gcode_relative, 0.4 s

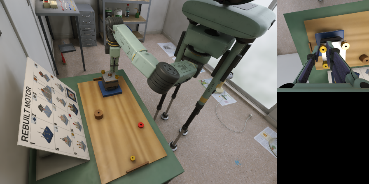R 520 -334 143, 0 0 -100, 50 87 0, 19. Base. Camera 975 207 646, -58 -42 -69, -68 72 14

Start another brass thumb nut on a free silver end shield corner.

G91 G1 X0.4 Y0.2 Z-0.1 A0.3 B-0.1 C-46.0 S12.8
